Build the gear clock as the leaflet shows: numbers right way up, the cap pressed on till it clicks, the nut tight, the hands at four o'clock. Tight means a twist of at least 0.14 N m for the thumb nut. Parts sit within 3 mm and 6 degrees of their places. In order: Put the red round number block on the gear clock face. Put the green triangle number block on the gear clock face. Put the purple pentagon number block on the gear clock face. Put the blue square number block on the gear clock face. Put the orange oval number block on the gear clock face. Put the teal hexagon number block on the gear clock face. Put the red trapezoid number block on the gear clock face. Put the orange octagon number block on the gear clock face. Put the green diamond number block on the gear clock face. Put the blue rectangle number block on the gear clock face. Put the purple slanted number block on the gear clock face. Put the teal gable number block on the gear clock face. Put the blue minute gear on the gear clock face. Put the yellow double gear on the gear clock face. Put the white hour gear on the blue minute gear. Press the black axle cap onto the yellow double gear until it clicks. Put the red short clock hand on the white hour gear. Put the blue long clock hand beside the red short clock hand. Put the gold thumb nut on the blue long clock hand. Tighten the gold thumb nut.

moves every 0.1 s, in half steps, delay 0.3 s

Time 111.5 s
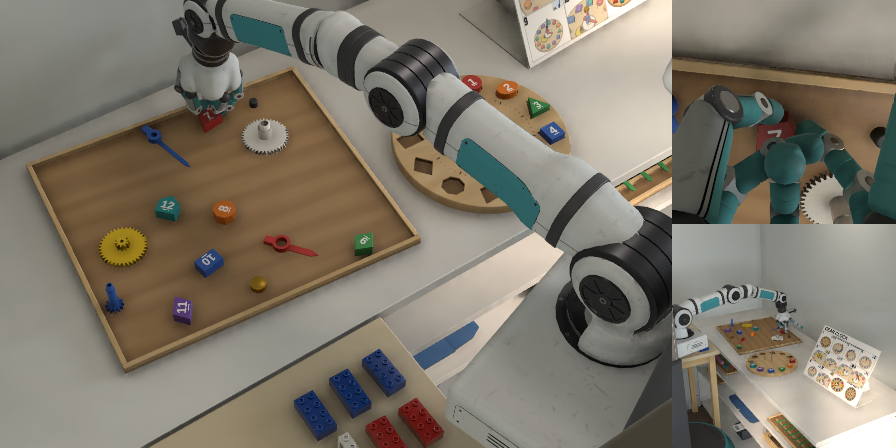C552 R453819562489599511593514467021t500485644i613464629m511515647r513482589l516505615e531728488

R501498450494500494500
R501498454494500494500
R500498460494500496500
R502500468496500496500
R501498484498500498500
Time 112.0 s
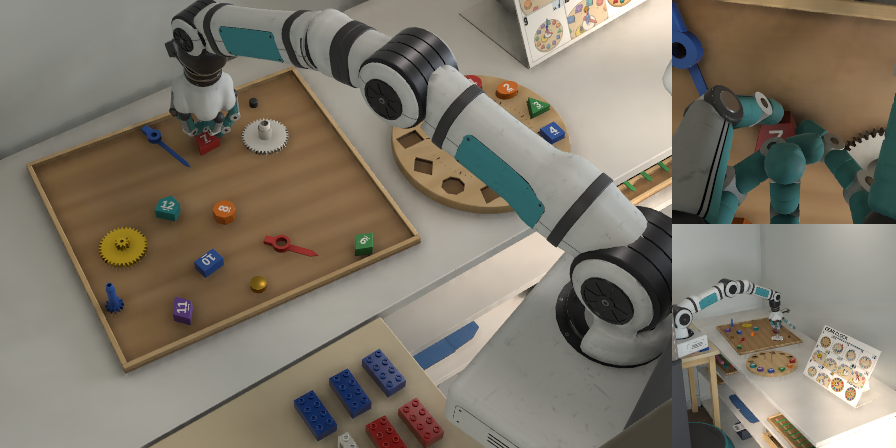C552 R452819549494600506594508466021t500485644i613464629m511515647r513482589l516505615e529720483

R502494498
R504480504498496500500
R504464502498488500500
R502458500500466498500
R502460498500444496500
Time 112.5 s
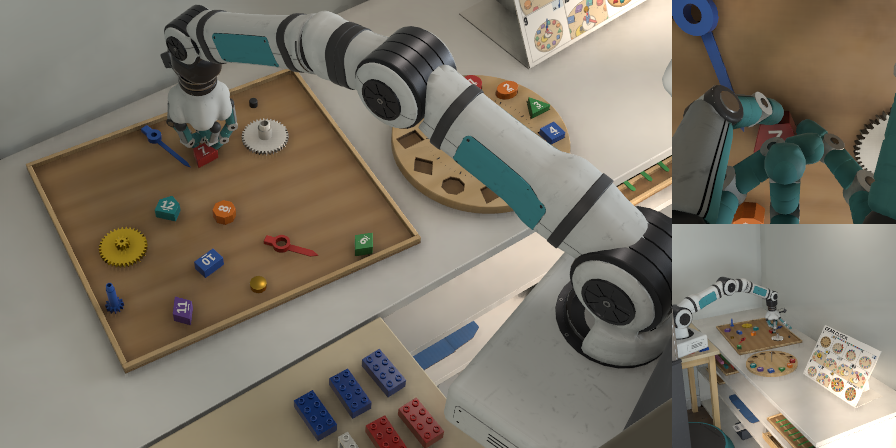C552 R452818545496600504594505467021t500485644i613464629m511515647r513482589l516505615e529718482

R500462496498434494500
R500466494496434494500
R503474488496446496500
R503480486498460498500
R503488490500478498500
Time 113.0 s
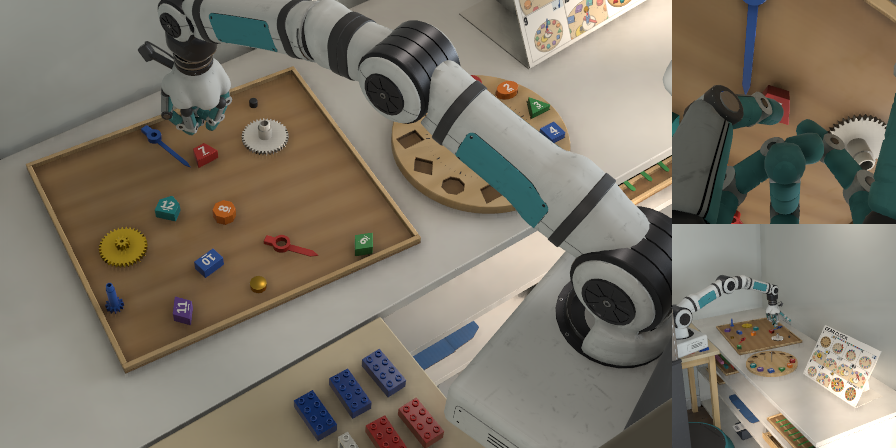C552 R452807544499600501598501521021t500485644i613464629m511515647r513482589l516505615e529716481

R502496496500494500500
hold
hold
R504498500500480500500t500497502m501501500r493509532l488496516
R504500500500458500500t500493502m503504500r475533555l434479538
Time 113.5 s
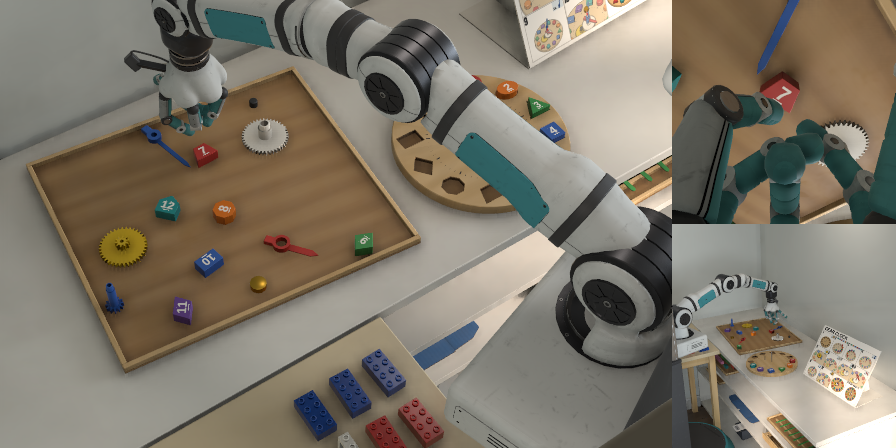C552 R452806542500600500594500535021t500485644i613464629m511515647r513482589l516505615e529714481

R502502500500438500500t500490501m505507500r473537550l379460514
R502504500500422500500t500492500r477532528
R502504500500416500500r488517509
R504504500500414500500
R504504500500412500500t500498501m501501500l488496491
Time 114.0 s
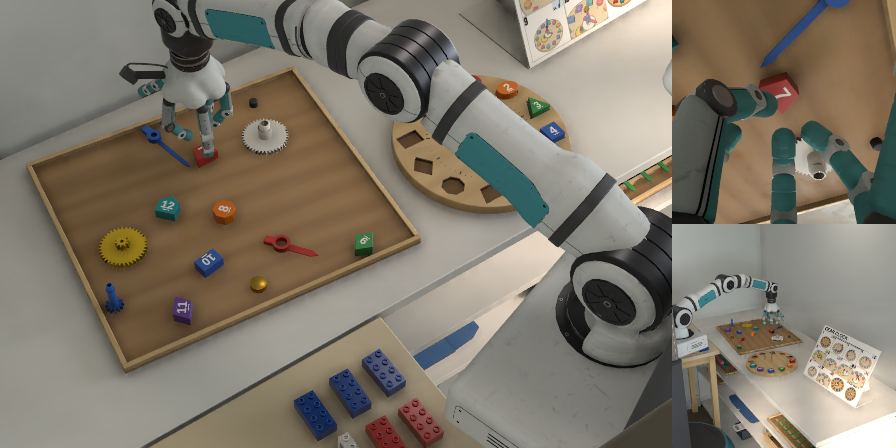C552 R452807542500600500569500572029t500476646i613464629m515520646r489514643l414472647e529715481

R502504500500412500500r499502501
R502504500498418500500
R502502500498426500500
R504500500500442500500l499500499
R504500498500458500500
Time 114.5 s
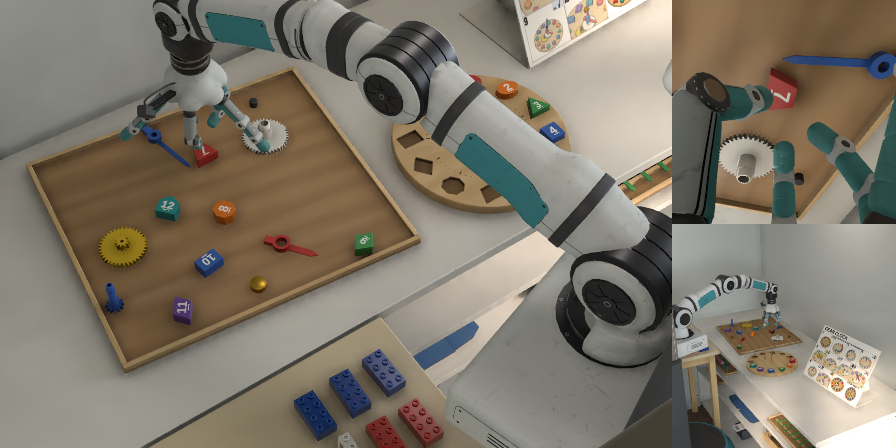C552 R452808542500600500494500600039t500473646i613464629m516522647r484522647l388463630e529716481

R502498498500478500500
hold
hold
R504498500500500500500
hold
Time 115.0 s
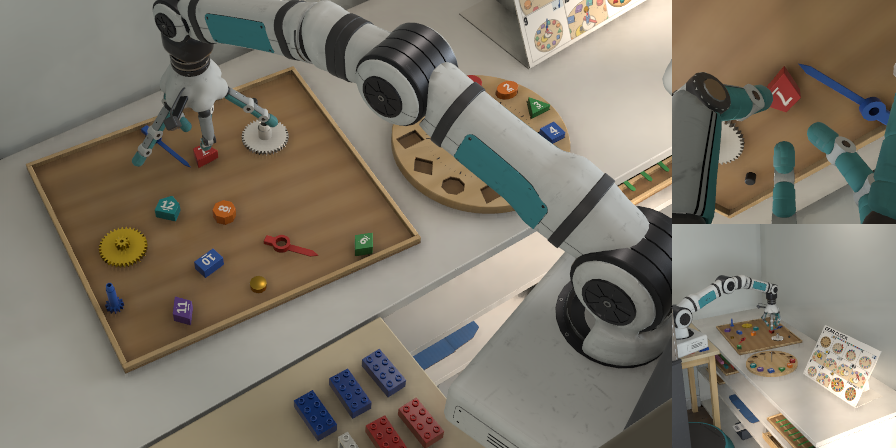C552 R452809542500600500462500593039t500473646i613464629m516522647r484522647l387463629e528716481

R504500500t500502500m499499500r501499500
R504508498500502502500t500503499m498498499r502498499l501500501
R504516496500504502500t500501500m499499500r501499500l499500500
R504524498500504500500t500502499m499498499r501498499l501500500
R504532498500504500500t500500501m500500501r500500501l501500500
R504532498500504500500l499500499
R504526500500504500500l498499498
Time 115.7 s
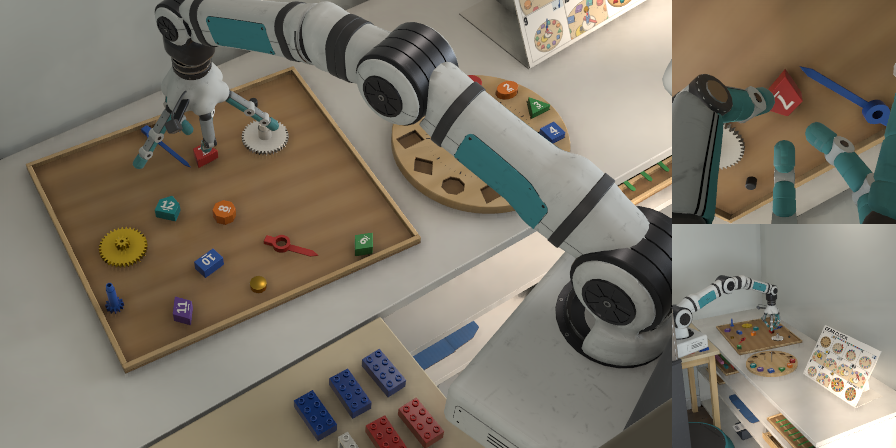C552 R453811542500600500464500593035t500475646i613464629m515521646r485521646l387463629e528717481

R502516500l498499498
R502508500l496499496
hold
R504500500
hold
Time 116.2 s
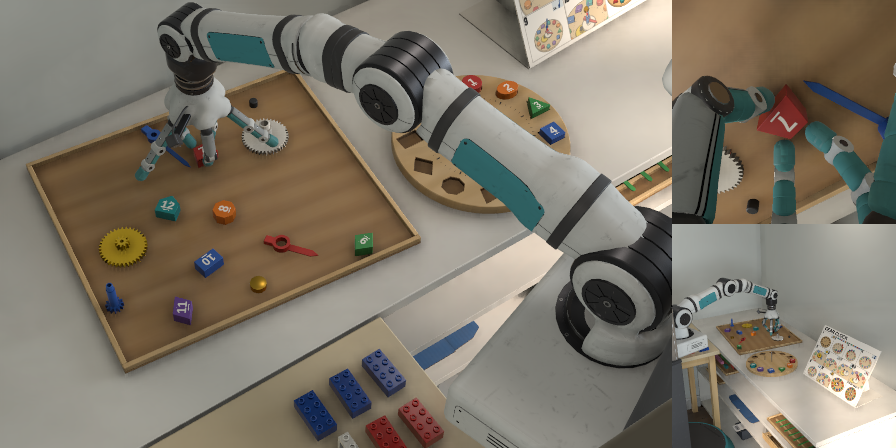C552 R453819542500600500466500594036t500475647i613464629m515521647r485521647l390464632e527721482

hold
R502498498t500503500m498498500r502497500l498499498
Rt500506500m496495500r504495500
Rr504495499
Rt500506499m496495499r504494499
Rt500504498m498496498r502496498
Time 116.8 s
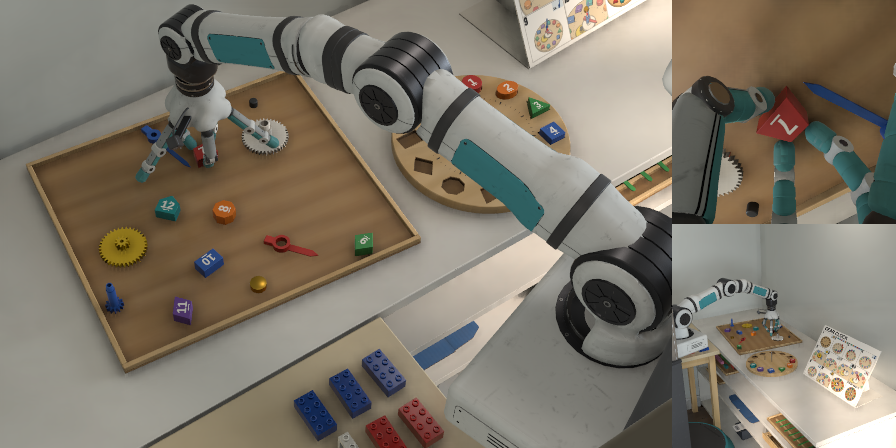C552 R453819542500600500466500594033t500476647i613464629m514520647r486520647l389464631e527721482

Rt500509495i498501502m495493496r505493496l501500500
Rt500514492i495502505m492489493r508490493l504501503
Rt500515492i493502506m492489493r508489493l506502505
R502494498i493502506l505502504
R506470498i494502505m492489493l503501502
R516446497i494502505r507490494l502501501
